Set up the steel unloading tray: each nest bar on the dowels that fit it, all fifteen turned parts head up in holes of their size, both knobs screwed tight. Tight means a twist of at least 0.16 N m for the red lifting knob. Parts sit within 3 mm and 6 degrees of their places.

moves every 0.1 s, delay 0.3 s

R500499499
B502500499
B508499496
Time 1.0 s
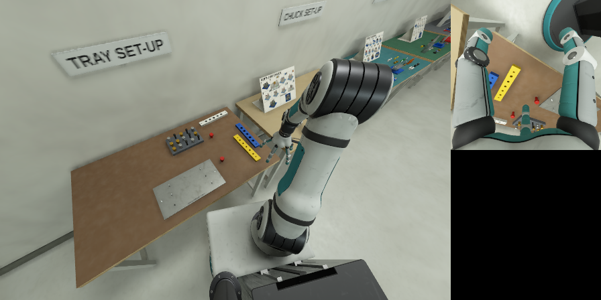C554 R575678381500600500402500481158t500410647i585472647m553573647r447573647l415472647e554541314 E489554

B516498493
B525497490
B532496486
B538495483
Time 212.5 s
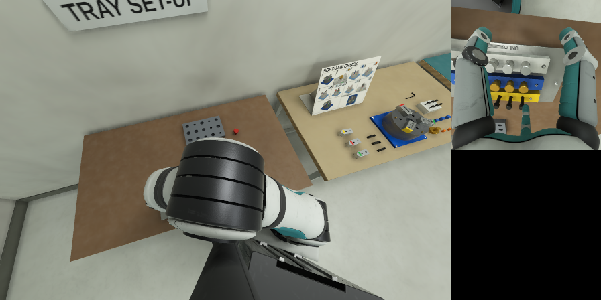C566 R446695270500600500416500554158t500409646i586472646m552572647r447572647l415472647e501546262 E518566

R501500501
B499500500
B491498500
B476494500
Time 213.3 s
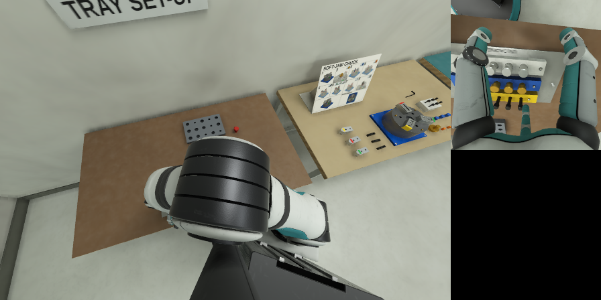C566 R446694269500600499416500554158t500409646i586472646m552572647r447572647l414472647e502546262 E518566

hold
hold
Rt500501500
hold
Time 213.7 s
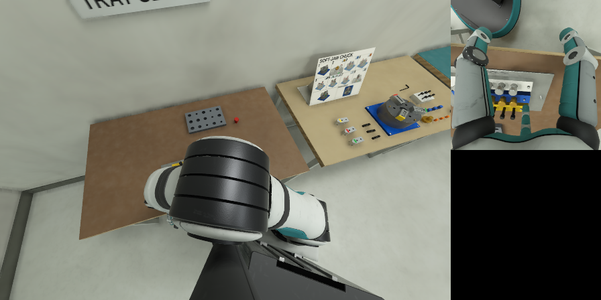C566 R446694272500600501416500554158t500409646i586472646m552572647r447572647l414472647e502546265 E518566

hold
hold
hold
hold
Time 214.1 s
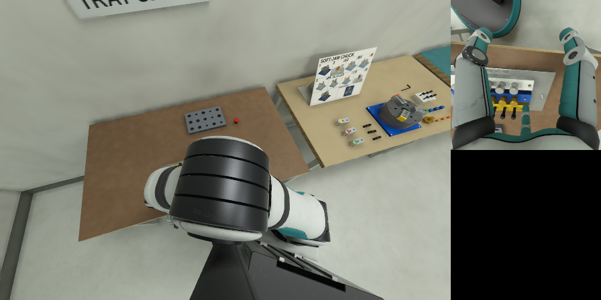C566 R446694270500600500416500554158t500410646i586472646m552572647r447572647l414472647e501546261 E518566

R502499503500499500500t500501500i499500500l501500500
R509496515500495500500t500505500i496501500m498497500r502497500l504501500
R517492528500490500500t500508500i493502500m496494500r504494500l507502500
R523493538500486500500t500510500i491503500m495492500r506492500l509503500
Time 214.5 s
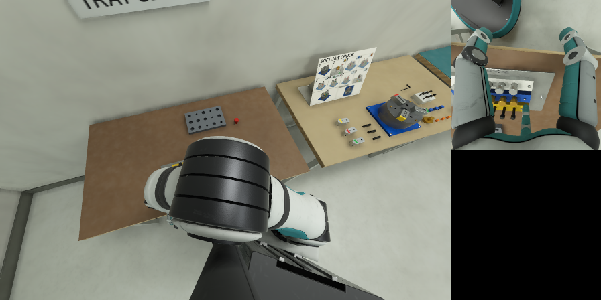C566 R446694270500600500416500554158t500410646i586472646m552572647r447572647l414472647e501546262 E518566

R526496542500483500500t500510500i490503499m494492499r506492499l509503499
R528498542500482500500t500508500i490503499m494492499r506492499l510503499
R530498541500482500500t500506500i490503500m494492500r506492500l510503500
R532499540501482500500t500505500i490503500m494492500r506492500l510503500
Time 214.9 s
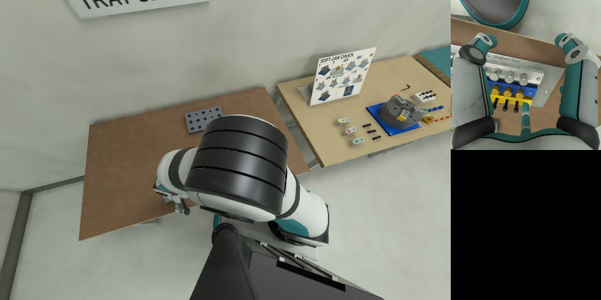C566 R453692283500600500408500539144t500421646i576475647m547565647r453565647l423475647e506544266 E518566

R534499539501482500500t500505500i490503500m494491500r507491500l510504500
R535499537501482500500t500506500i489504500m493491500r507491500l511504500
R536500536501482499500t500508500i489504500m493491500r507491500l511504500
R537500535501481499500t500508500i489504500m493491500r507491500l511503500
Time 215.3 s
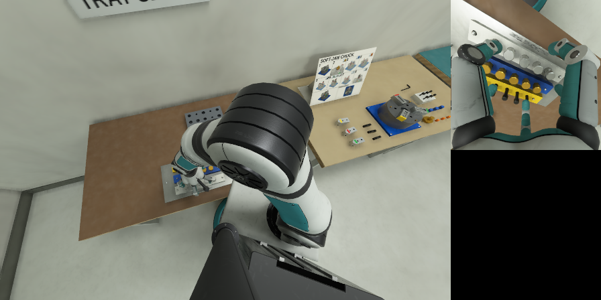C566 R466692301499600499401499513121t500429647i564479646m540555647r460555647l436479647e512542275 E518566

R538499533501481500500t500508500i489503500m493491500r507491500l511503500
R540499531501482500500t500508500i489503500m493490500r507490500l511503500
R541499530501482499500t500509500i489503500m493490500r507490500l511504500
R542500529500482499500t500510500i489504500m493490500r507490500l511504500
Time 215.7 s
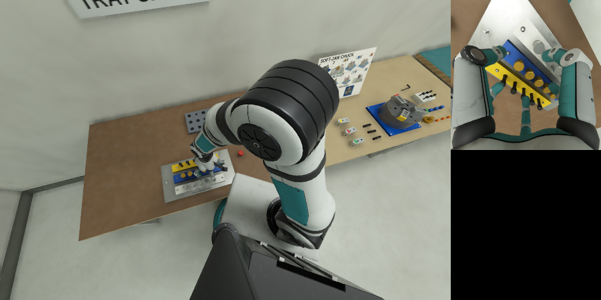C566 R482692316500600499401499485097t500439647i551484646m532544647r469544646l449483647e519541282 E518566

R542501527500482499500t500510500i489504500m493491500r507491500l511504500
R543503525501481500500t500511500i489504500m493491500r507491500l511504500
R544504524501481500500t500511500i491503500m497495500r503496500l507502500
R545508523501482499500t500511500i496501500m497495500r503496500l505502500
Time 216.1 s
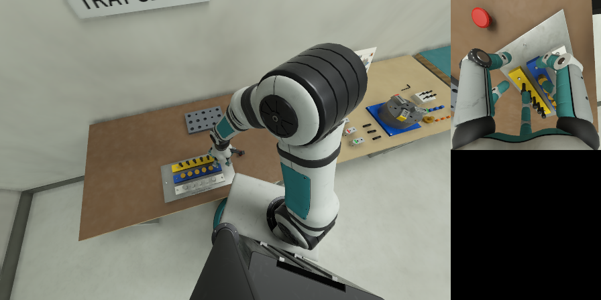C566 R499692329499600499409499459070t500450647i538488646m523532647r477532647l462488647e527540289 E518566

R542513521501482499500t500511500i497501500r502496500l504501500
R532520515501485499500t500503499m499498499r501498499l502501499
R521524508501489499500t500506498i488504496m493490496r507490496l512504496
R510517503501494499500t500501500i499500500m499499500r501499500l501500500
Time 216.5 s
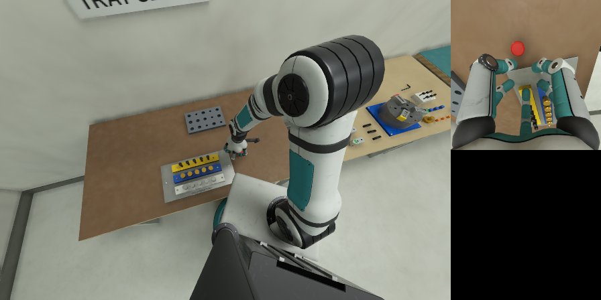C566 R518695340499600499424499435050t500464647i529491646m518525647r482526647l471491647e535541296 E518566

Rt500503501r499501501
Rt500499501i502499501m501502501r499501501l498499501
R501498499500500500500t500508497i489504495m493491495r507491495l511504495
R501499499t500502500i502500500m501501500r499501500l498500500
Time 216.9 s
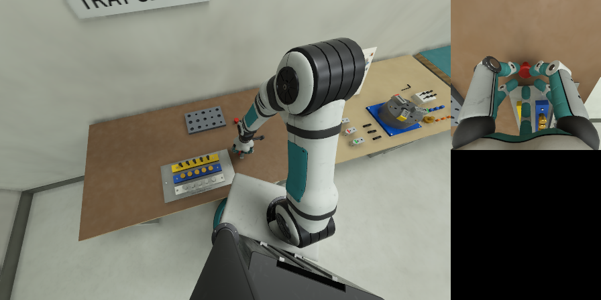C566 R525703343500600500433500425039t500469646i525492646m516521646r485521646l475492646e538547305 E518566

Ri504499502
Rr496506503
hold
R500499498r499501501l499499501
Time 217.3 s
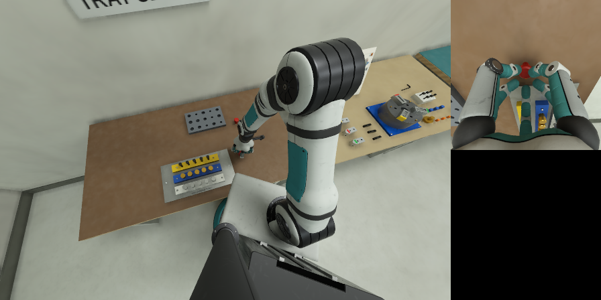C566 R526703343500600500433500425033t500473646i522493644m514519645r486519644l478493645e538546305 E518566

hold
R500499498
hold
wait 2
R500507499
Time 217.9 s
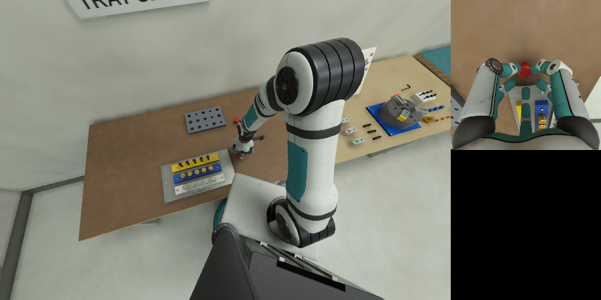C566 R525703343500600500433500425040t500472647i526492647m517523646r483523647l473491647e538546305 E518566

R500516500
R500518500
R500515499t500502500i498501500m499500501r501498500l502501500
R500509499t500505500i495502500m498497501r503496500l505502500
R501503499i495502500m497496500r503496500l505502500
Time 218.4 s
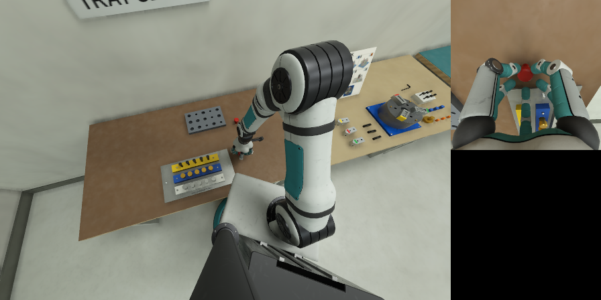C566 R525708343500600500433500425040t500472647i526492647m517523646r483523647l473491647e537549308 E518566

R501500499t500505500i494502500m497495500r503496500l505502500
R501500499t500501500i498500499m499498499r501499499l502500499
R500501499t500507497i489503495m493491495r507491495l511503495
Rt500516491i477507485m486481486r514481486l522507486
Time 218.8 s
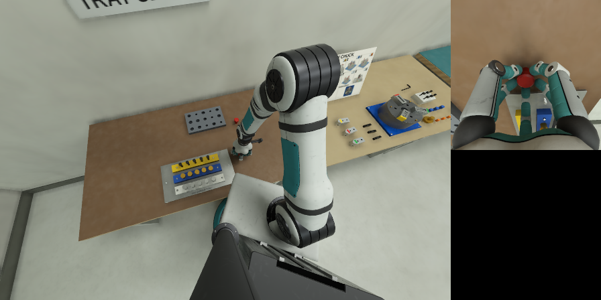C566 R525711343500600500433500425032t500476647i522493647m515520647r486519647l477493647e536552311 E518566

Rt500522486i469510478m482475479r519474479l530510479
R501497499
R500489500500499500500t500521487i469510478m482475480r519475479l530510479
R496481502500498500500t500521487
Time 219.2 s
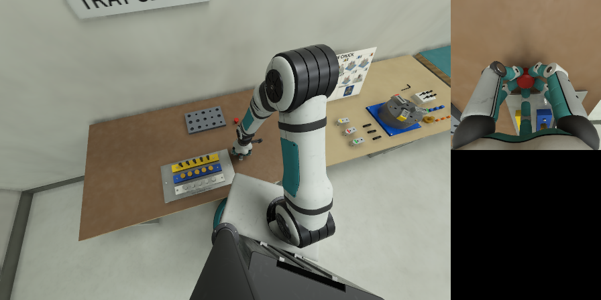C566 R525712343500600500433500425025t500479645i519494646m512517645r487517645l480493645e535553311 E518566

R486478510500493501500m482475479r519474478
R474479518500489501500
R465484515500487500500
R462490504500486500500
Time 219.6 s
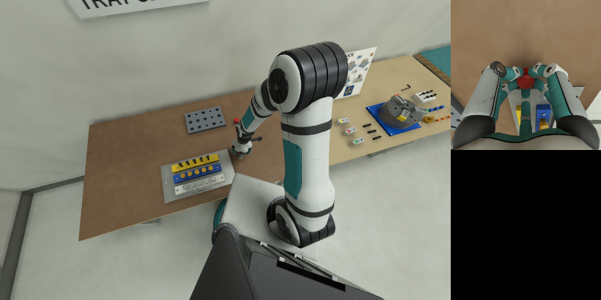C566 R523706344500600500435500424025t500480645i519494645m512516645r487517645l480493645e536550309 E518566

R471496482500485500500
R483499463500485500500
R495500454500486501500
R501502454500487501500
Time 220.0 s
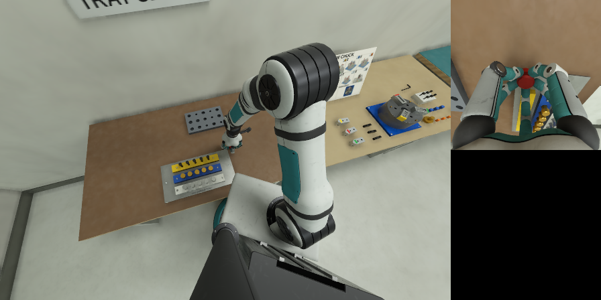C566 R509701348500600500452500412025t500480645i519494645m512516645r487517645l480493645e531549305 E518566

R504505463500490500500
R504506474500493500500
R502504487
R501501496
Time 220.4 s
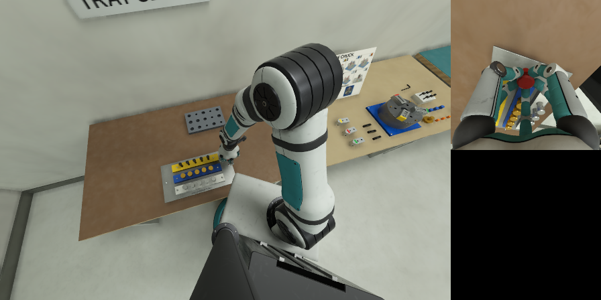C566 R506702330500600500471500404025t500480645i519494645m512516645r487517645l480493645e527545298 E518566

hold
hold
R501499499
R501500499
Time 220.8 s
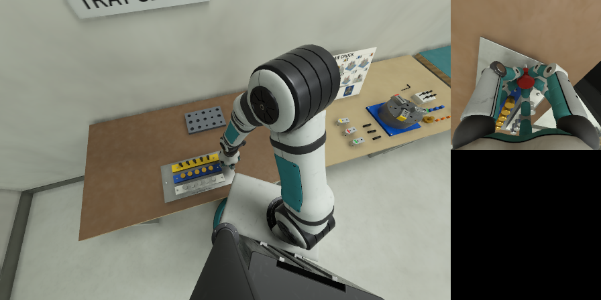C566 R507703325500600500475500403025t500480645i519494645m512516645r487517645l480493645e526545297 E518566

R501501500
R501503501
R501504500
R501505499
R501504499
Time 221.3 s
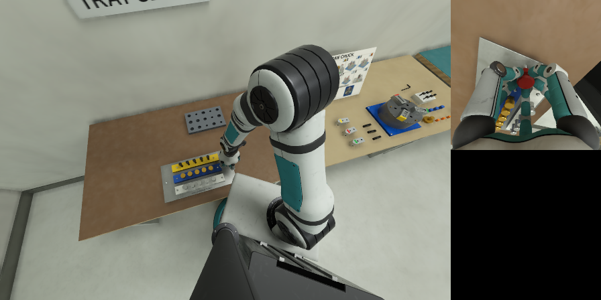C566 R507704326500600500475500403025t500480645i519494645m512516645r487517645l480493645e526545297 E518566

R500504499
R500504499r520475479l530511479
R501504499
R501504499
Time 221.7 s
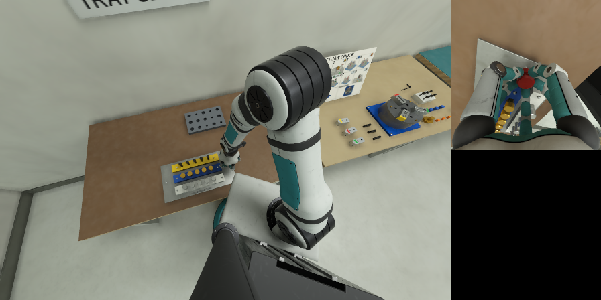C566 R507706326500600500475500403025t500480645i519494645m512516645r487517645l480493645e525547299 E518566

R501504499
R501502499
R501499499
hold
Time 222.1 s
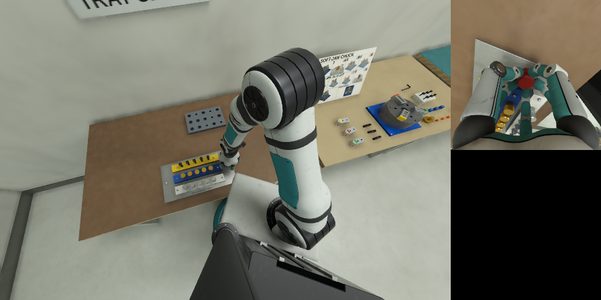C566 R507708326500600500475500403025t500480645i519494645m512516645r488517645l480494645e524548300 E518566

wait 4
R501499499500511500500m481476480r520475478l530510479
R501499499500524500500
R501499499500537500500
R501499499500546500500
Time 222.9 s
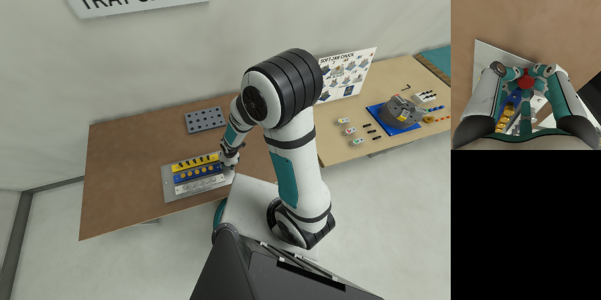C566 R507709326500600500469500405025t500480645i519494645m513516645r488517645l480494645e524548301 E518566

R501499499500550500500
R501499499500551500500
R501499499500551500500
R501500499500551500500
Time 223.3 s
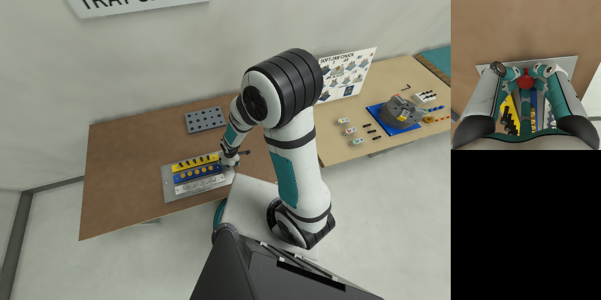C566 R507709326500600500418500442025t500480645i519494645m512516645r488517645l480494645e524548301 E518566

R501500499500551500500
R501499499500551500500
R501499499500551500500
R501500499500552500500
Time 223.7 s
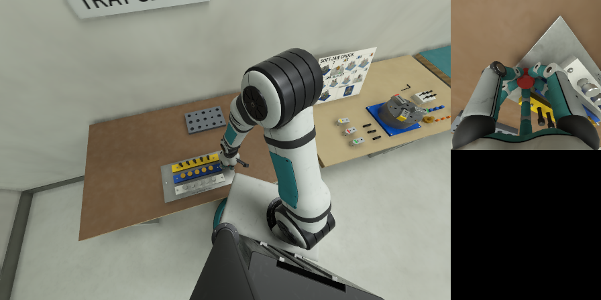C566 R507709326500600500400500506025t500480645i519494645m513516645r488517645l480494645e524548301 E518566

R501500499500552500500
R501499499500551500500
R501499499500551500500
R501500499500551500500
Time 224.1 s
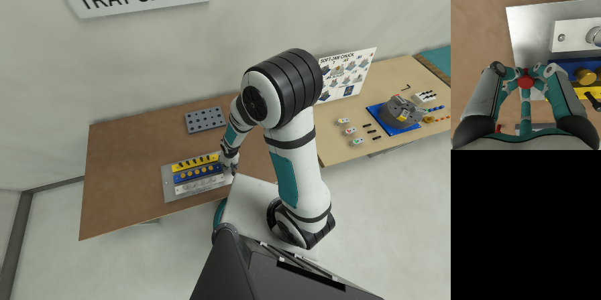C566 R507709326500600500433500574025t500480645i519494645m513516645r488517645l480494645e524548301 E518566

R501500499500551500500
R502499499500551500500t500521487i470511478m480476479r519474478l530509479
R502500499500551500500
R502500499500551500500
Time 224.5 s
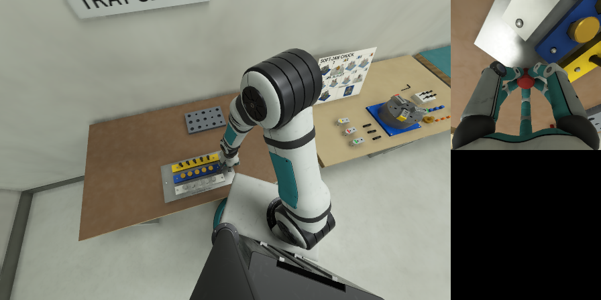C566 R507709326500600500503500600025t500480645i519494645m513516645r488517645l480494645e523548301 E518566

R502499499500551500500
R502500499500551501500
R502500499500551501500
R502499499499551500500
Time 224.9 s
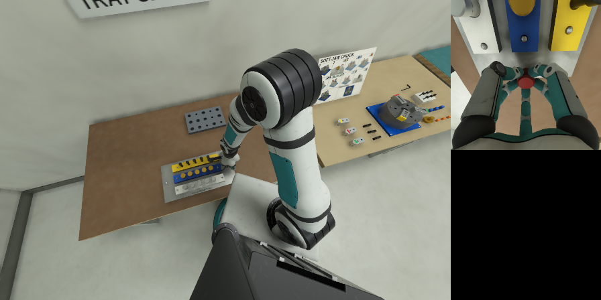C566 R507709326500600500578500563025t500480645i519494645m513516645r488517645l480494645e523548301 E518566

R501500499499551500500t500518490i475509484m484480485r516479484l524508485
R501500499500551500500t500507497i490504495m493492495r507491495l510503495
R502500499500551500500t500499500i500500501m500499500r500499500l501500500
R501500499500544500500i501500500m500501500r500501500l500500499
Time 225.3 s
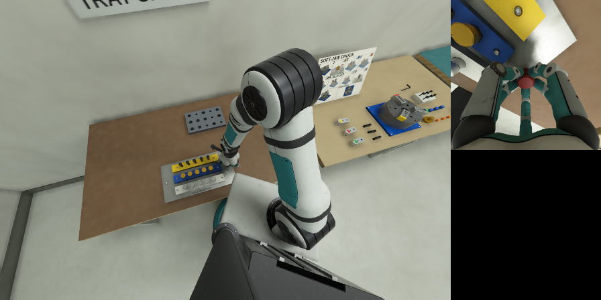C566 R507709326500600500600500492025t500480645i519494645m512517645r487517645l480493645e524549301 E518566

R501500499500533500500t500500499l500500499
R501500499500517500500t500500499i500501499m500501499r500501499l500500499
R501500499500501500500t500498499i502500499m501502499r499502499l498499499
R501500499500480500500m501502500r498502500l498499500
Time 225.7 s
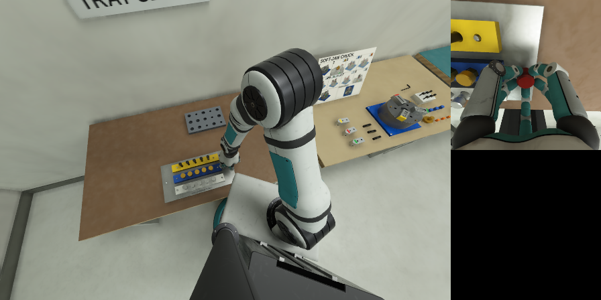C566 R507709326500600500575500434029t500477646i521493646m514518646r487518646l478493646e524549301 E518566

R501499499500461500500t500498500i502500499
R500499499501451500500t500499500i501500500
R500499499501449500500
R501499499500449500500t500499501i502499501m501501501r499501501l499500501
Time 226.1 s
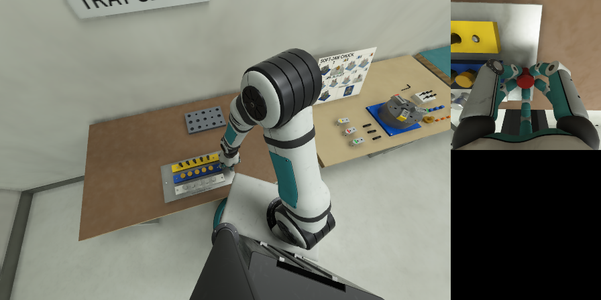C566 R507709326500600499589500455033t500475645i523493645m515519645r485520645l476492645e523549301 E518566

R501498500500449500500i502499501m501502501r499502501l498500501
R501499500500449500500t500499501i502499501m501502501
R501499499500449500500t500499501
R500499499500449500500i501500500m501502500l499500500
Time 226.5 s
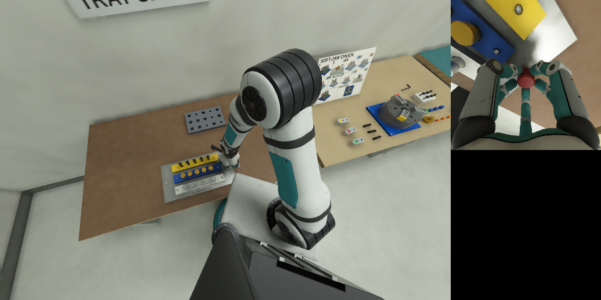C566 R507709326500600500596500530036t500474646i525492646m515520646r484521646l475492646e523548301 E518566

R500499499500449500500t500499500
R501499499500449500500t500499500i501500500
R501499499500449500500
R501499500500449500500
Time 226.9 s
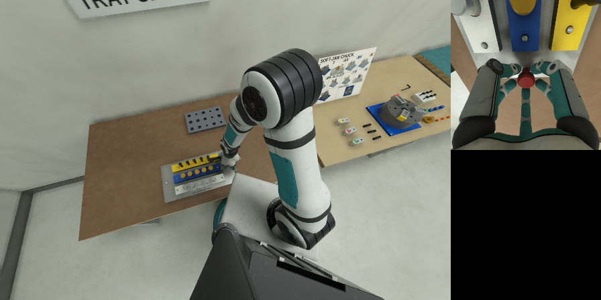C566 R507709326500600500556500583038t500473647i526492646m516522646r484522646l474492646e523548301 E518566

R501499499500449500500
R501499499500449500500
R500499499500449500500
R500499499500449500500
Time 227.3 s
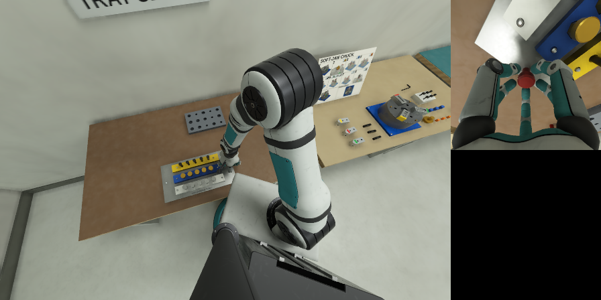C566 R507709326500600500483500599039t500472646i526492646m516523646r484522646l474492646e523548301 E518566

R501499499500449500500
R501499499500449500500
R501499500500449500500
R501499500500449500500
